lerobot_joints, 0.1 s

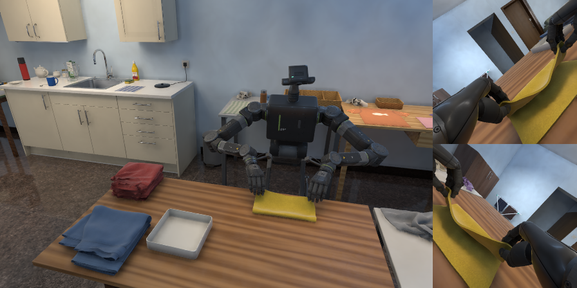R joints 65 43 -60 106 25 -46 46, 628 -118 68, 46 19 -87, 80 33 50, 0, tips 17 45 122, 22 58 126, 4 53 124, -13 50 122, -27 52 109. L joints 68 43 -65 106 23 -46 52, 626 112 67, 46 -19 -87, -81 31 -49, 0, tips 16 -44 123, 20 -58 125, 4 -55 124, -12 -52 122, -28 -54 110. Torso joints 183. Base. Camera 1762 -29 843, -88 -23 -42, -24 97 -2
{"right_j1.pos": 64.6, "right_j2.pos": 43.1, "right_j3.pos": -60.1, "right_j4.pos": 105.9, "right_j5.pos": 24.9, "right_j6.pos": -45.9, "right_j7.pos": 46.2, "right_grip.pos": 0, "right_thumb_x.pos": 16.5, "right_thumb_y.pos": 44.6, "right_thumb_z.pos": 122.4, "right_index_x.pos": 21.6, "right_index_y.pos": 58.3, "right_index_z.pos": 126.0, "right_middle_x.pos": 4.0, "right_middle_y.pos": 52.8, "right_middle_z.pos": 124.1, "right_ring_x.pos": -12.7, "right_ring_y.pos": 49.9, "right_ring_z.pos": 121.9, "right_little_x.pos": -27.1, "right_little_y.pos": 52.2, "right_little_z.pos": 109.5, "left_j1.pos": 67.8, "left_j2.pos": 43.4, "left_j3.pos": -64.8, "left_j4.pos": 106.4, "left_j5.pos": 22.8, "left_j6.pos": -46.4, "left_j7.pos": 51.8, "left_grip.pos": 0, "left_thumb_x.pos": 16.3, "left_thumb_y.pos": -43.7, "left_thumb_z.pos": 122.6, "left_index_x.pos": 20.0, "left_index_y.pos": -58.4, "left_index_z.pos": 125.4, "left_middle_x.pos": 4.2, "left_middle_y.pos": -55.2, "left_middle_z.pos": 124.0, "left_ring_x.pos": -12.3, "left_ring_y.pos": -51.8, "left_ring_z.pos": 121.6, "left_little_x.pos": -28.0, "left_little_y.pos": -53.7, "left_little_z.pos": 109.6, "t1.pos": 182.8, "forward.pos": 0.0, "left.pos": 0.0, "turn_left.pos": 0.0}

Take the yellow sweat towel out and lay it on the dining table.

{"right_j1.pos": 62.5, "right_j2.pos": 43.9, "right_j3.pos": -59.6, "right_j4.pos": 107.5, "right_j5.pos": 23.0, "right_j6.pos": -45.5, "right_j7.pos": 47.4, "right_grip.pos": 0, "right_thumb_x.pos": 18.3, "right_thumb_y.pos": 63.9, "right_thumb_z.pos": 113.2, "right_index_x.pos": 20.1, "right_index_y.pos": 41.7, "right_index_z.pos": 119.8, "right_middle_x.pos": 4.1, "right_middle_y.pos": 50.0, "right_middle_z.pos": 122.7, "right_ring_x.pos": -12.7, "right_ring_y.pos": 49.8, "right_ring_z.pos": 121.9, "right_little_x.pos": -27.0, "right_little_y.pos": 52.2, "right_little_z.pos": 109.5, "left_j1.pos": 66.1, "left_j2.pos": 44.2, "left_j3.pos": -64.6, "left_j4.pos": 108.0, "left_j5.pos": 21.0, "left_j6.pos": -46.0, "left_j7.pos": 52.5, "left_grip.pos": 0, "left_thumb_x.pos": 18.4, "left_thumb_y.pos": -62.1, "left_thumb_z.pos": 114.2, "left_index_x.pos": 19.7, "left_index_y.pos": -43.0, "left_index_z.pos": 119.4, "left_middle_x.pos": 3.9, "left_middle_y.pos": -52.0, "left_middle_z.pos": 122.6, "left_ring_x.pos": -12.3, "left_ring_y.pos": -52.5, "left_ring_z.pos": 121.7, "left_little_x.pos": -27.9, "left_little_y.pos": -54.4, "left_little_z.pos": 109.6, "t1.pos": 182.8, "forward.pos": 0.0, "left.pos": 0.0, "turn_left.pos": 0.0}
